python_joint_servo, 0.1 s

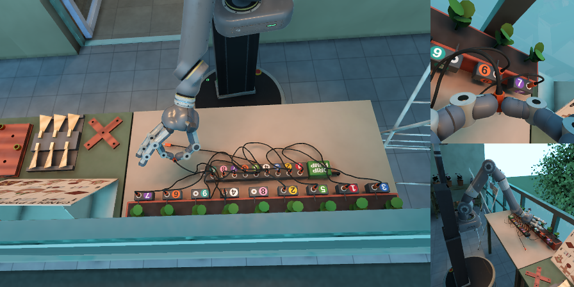R joints 22 28 -9 125 -2 -26 68, 613 -318 197, 66 -37 -65, -1 -88 48, 3, tips 0 -17 160, 30 98 174, 0 9 159, -30 98 175. Torso joints 741. Base. Camera 959 -177 1009, -42 0 -91, 14 99 -7
arm.servo_j([0.387, 0.489, -0.157, 2.187, -0.042, -0.455, 1.185])
arm.gripper.move(0.003)
arm.move_thumb(0.000, -0.017, 0.160)
arm.move_index(0.030, 0.098, 0.174)
arm.move_middle(0.000, 0.009, 0.159)
arm.move_ring(-0.030, 0.098, 0.175)
torso.move(0.741)
base.move(0.000, 0.000, 0.000)

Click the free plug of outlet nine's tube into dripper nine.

arm.servo_j([0.342, 0.526, -0.149, 2.204, 0.144, -0.631, 1.258])
arm.gripper.move(0.000)
arm.move_thumb(0.000, 0.001, 0.146)
arm.move_index(0.030, 0.098, 0.175)
arm.move_middle(0.000, -0.015, 0.143)
